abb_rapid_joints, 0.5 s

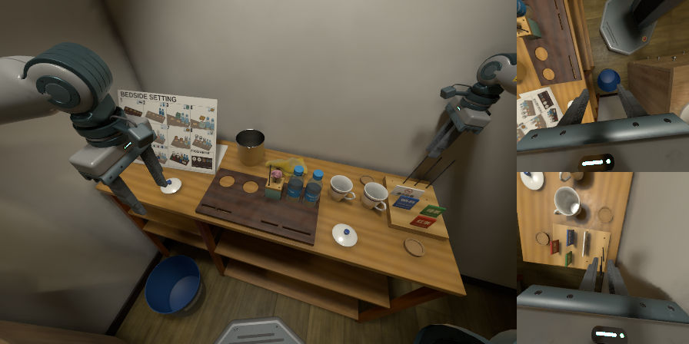R joints 103 67 -108 73 -82 85 -64, 601 -620 195, 0 3 -100, 93 -36 -1, 22. L joints 96 50 -79 136 104 -98 156, 420 216 278, 0 0 -100, -93 36 0, 68. Torso joints 731. Base. Camera 134 -7 654, 67 -5 -74, -7 -100 0
T_ROB_R: MoveAbsJ [102.7,67.5,-107.8,73.4,-82.0,85.4,-64.0], vmax, fine, tool0;
T_ROB_R: g_MoveTo 22.4;
T_ROB_L: MoveAbsJ [96.0,50.1,-79.1,135.7,103.8,-97.9,155.8], vmax, fine, tool0;
T_ROB_L: g_MoveTo 67.7;
Set_torso [730.6];
Set_base [0.0,0.0,0.0];

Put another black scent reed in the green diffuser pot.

T_ROB_R: MoveAbsJ [99.1,66.9,-108.3,72.6,-81.1,81.7,-64.6], vmax, fine, tool0;
T_ROB_L: MoveAbsJ [96.0,50.1,-79.1,135.8,103.8,-97.9,155.8], vmax, fine, tool0;
Set_base [-0.1,0.1,0.0];
